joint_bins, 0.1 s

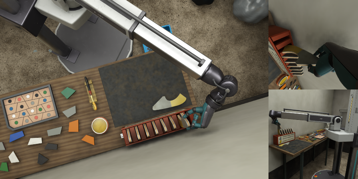R joints 9 92 276 -56 -91 11, 741 -286 1082, -67 -49 -56, 67 -71 -20, 10, tips 16 35 122, 15 86 122, 7 32 70, -8 29 65, -17 31 57. Torso joints 698. Base. Camera 532 -352 2144, -4 8 -100, 90 44 0

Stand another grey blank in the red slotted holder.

128 125 128 128 130 131 0 128 128 128 128 128 128 128 128 128 128 128 128 128 128 128 128 128 128 128
